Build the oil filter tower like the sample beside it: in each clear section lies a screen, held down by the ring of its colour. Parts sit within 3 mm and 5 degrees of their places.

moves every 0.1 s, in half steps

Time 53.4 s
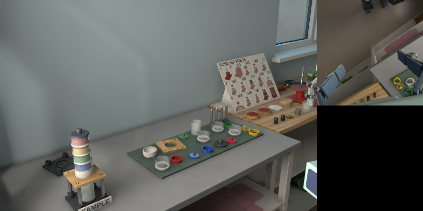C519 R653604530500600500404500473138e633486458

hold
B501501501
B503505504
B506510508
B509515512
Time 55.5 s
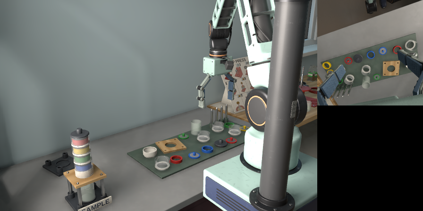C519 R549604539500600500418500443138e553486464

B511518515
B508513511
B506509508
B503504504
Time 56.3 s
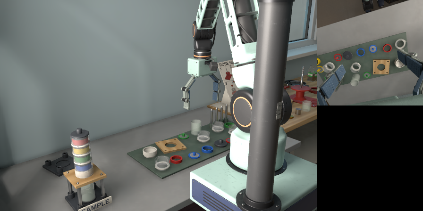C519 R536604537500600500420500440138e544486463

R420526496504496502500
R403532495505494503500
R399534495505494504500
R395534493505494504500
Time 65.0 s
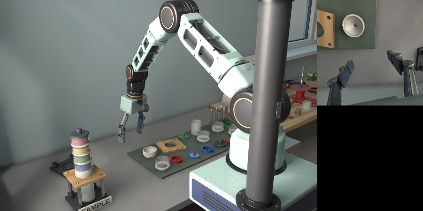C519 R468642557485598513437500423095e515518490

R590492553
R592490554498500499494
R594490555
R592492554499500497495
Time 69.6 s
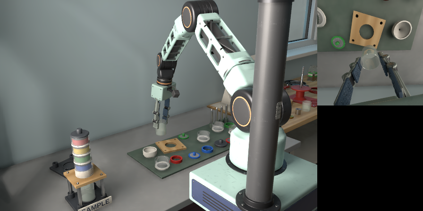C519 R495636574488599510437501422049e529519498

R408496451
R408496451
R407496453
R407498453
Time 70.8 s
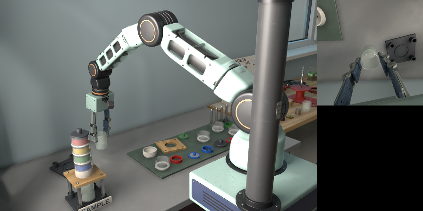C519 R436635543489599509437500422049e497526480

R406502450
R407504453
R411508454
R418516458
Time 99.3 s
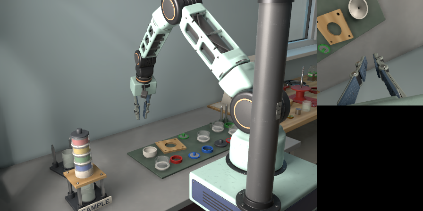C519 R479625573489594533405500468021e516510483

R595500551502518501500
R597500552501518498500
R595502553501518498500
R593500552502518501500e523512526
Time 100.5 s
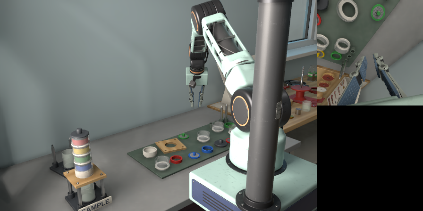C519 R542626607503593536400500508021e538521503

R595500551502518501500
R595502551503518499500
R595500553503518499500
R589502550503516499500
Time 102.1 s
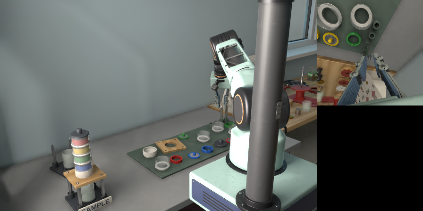C519 R574637624510593536404500528021e554546516

R500530500
R500520500
R500510500
hold
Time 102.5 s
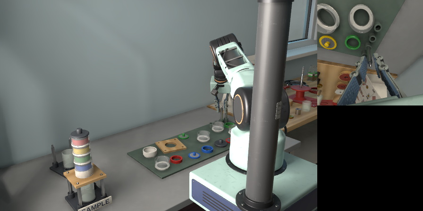C519 R574642624510593536404500528021e554548516

R500502500500500500487
hold
hold
hold
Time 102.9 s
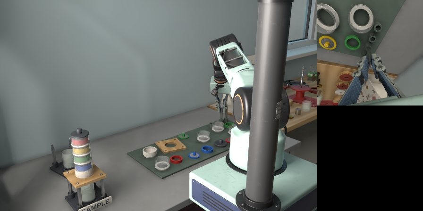C519 R574642624510593536404500528011e554549516

hold
hold
R500478500
R500452500
R497428497
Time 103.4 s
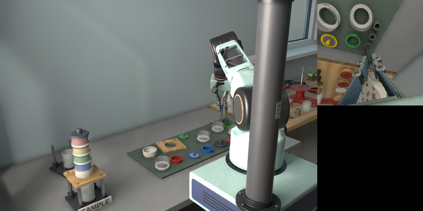C519 R574637624510593536404500528011e554546516

R489422490500498500500
R457438474500492500500
R426464455498486499500
R409482444498484499500
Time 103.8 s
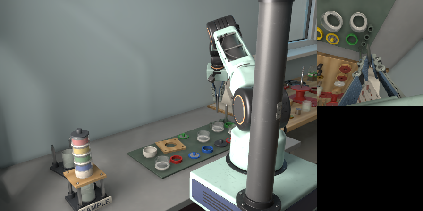C519 R567625620508593537403499524011e549531510

R408490442498482499500
R410498443498482499500
R409500444499482502500
R409500444499482502500
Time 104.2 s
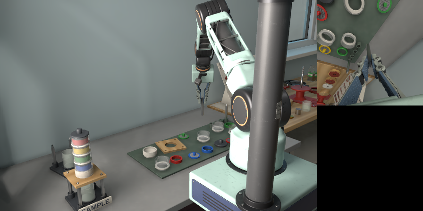C519 R545623606503592538400500509011e540518501

R410500443498482499500
R410500443498482499500
R409500444499482502500
R412500444499482502500
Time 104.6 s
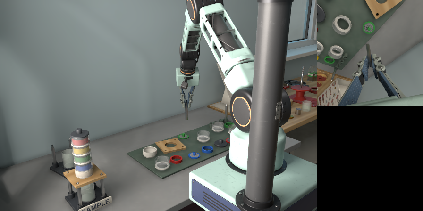C519 R525623594498592538400500496011e533511493

R408500442498482499500
R407500444498482499500
R409500444500482500500
R411502445500482500500
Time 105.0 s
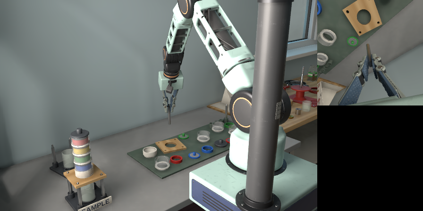C519 R505623581493593537402500482011e526506485

R410502443499482502500
R407504444499482502500
R409504444500482500500
R410506443498482499500
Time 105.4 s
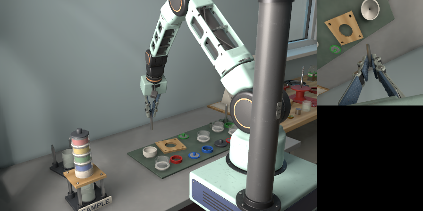C519 R485624569488593536405500469011e519504479

R410506443497482501500
R409506444499482502500e462504472
R409508444500482500500e461506471
R408510442500482500500
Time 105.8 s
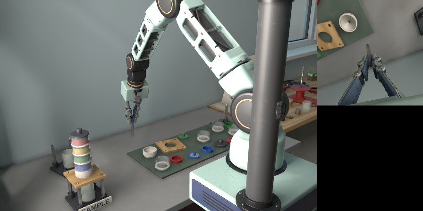C519 R465625556483593533410500456011e511505473

R407510444500482500500
R407510444499482502500
R410510443499482502500
R412512444502482501500
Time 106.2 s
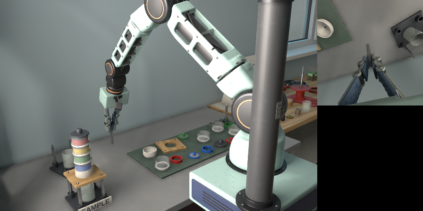C519 R445628544479593531417499444011e504508469

R409510444502482501500
R410512443500482500500
R416512448499482502500
R437520460499486502500
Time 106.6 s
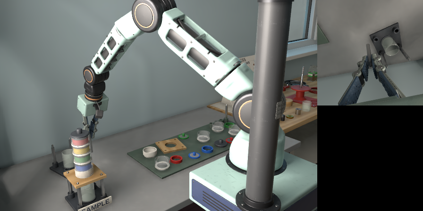C519 R425630531475593528425500434011e496513464

R464526479
R485522491
R496510498500498500500
hold
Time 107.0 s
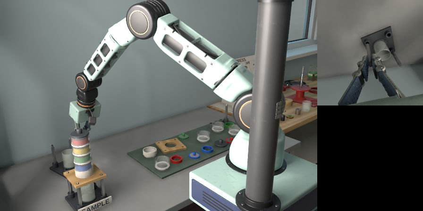C519 R420634528474593527427500431011e493517464

hold
hold
R502508501
R502516501
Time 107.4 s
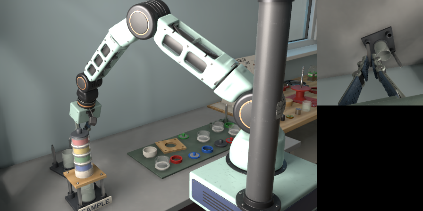C519 R421635529474593527428500431011e493517464

R502520501
R500520500
R500522500
R500522500
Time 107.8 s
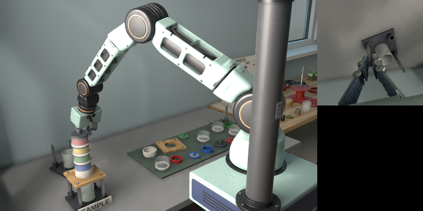C519 R421640529474593527428500431011e492520465

R500512500
R500504500
hold
hold
R500500500500500500510
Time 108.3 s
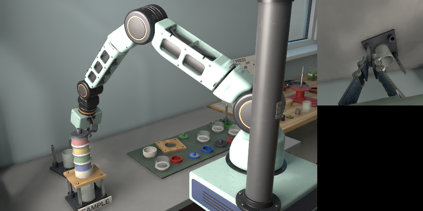C519 R421641529474593527428500431011e491521466

hold
hold
hold
R500496500
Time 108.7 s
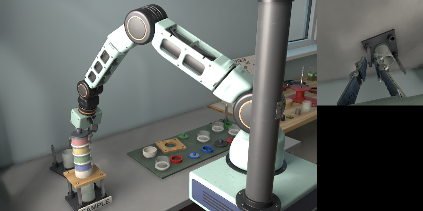C519 R421641529474593527428500431021e491521466

R500478500
R500458500
R502442501
R509438504500502500500
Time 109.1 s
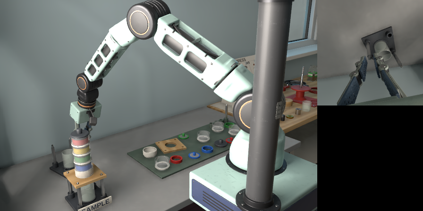C519 R421633529474593527428500431021e494516464

R535446520500506500500
R563462540500510500500
R583482554500512500500
R588496556500512500500
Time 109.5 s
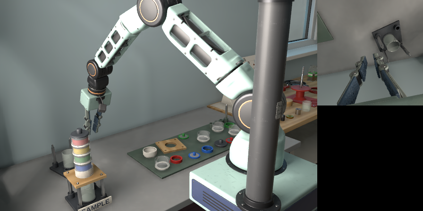C519 R433625536475592529423500436021e501509465

R589500555502512501500
R590500557502512501500
R591502556500512500500
R590502557500514500500
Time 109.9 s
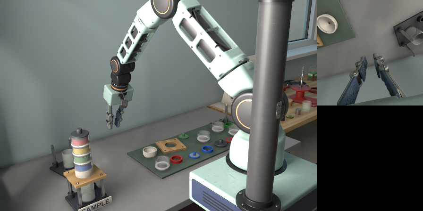C519 R452625549477592532418499443021e510505471

R591502556500514500500
R588500556502512501500
R588500556503512499500
R590500557501514498500
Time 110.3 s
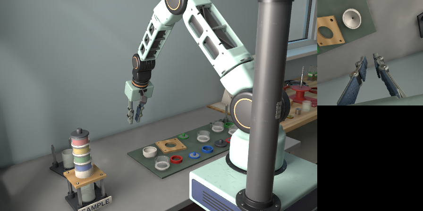C519 R472625561480592535413500451021e519504478

R591500556500514500500
R591502556502512501500
R590500557502512501500
R590500557500512500500
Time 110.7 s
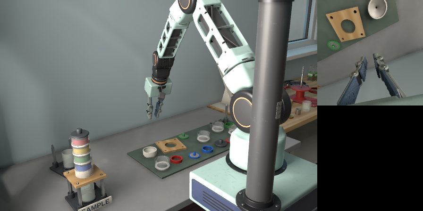C519 R492625573483591537408499460021e528504484

R588500556500514500500
R589502555503514499500
R590502557503512499500
R590500557502512501500
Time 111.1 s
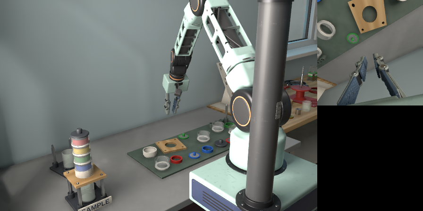C519 R512625586487591539405500469021e536507491

R592500558502514501500
R589500555502514501500
R588500556503512499500
R590500557501512498500
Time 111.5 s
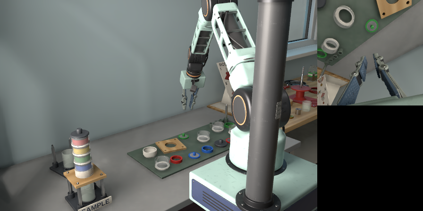C519 R532625598491591541402500479021e545511497

R588500556503514499500
R589500555502514501500
R591502556502512501500
R592502558503512499500
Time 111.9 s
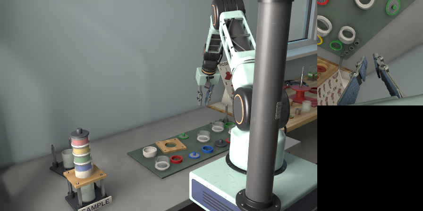C519 R551625611494591542401499488021e553519504

R590502557503514499500
R588500556503514499500
R589500555503512499500
R586502553503512499500
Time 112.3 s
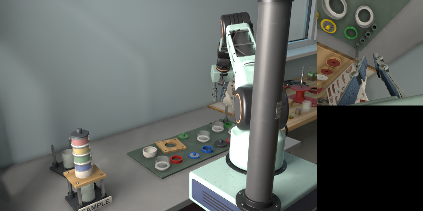C519 R571626623499590543400500498021e561532511

R563512540502510501500
R535520525
R515514511503502499500
hold
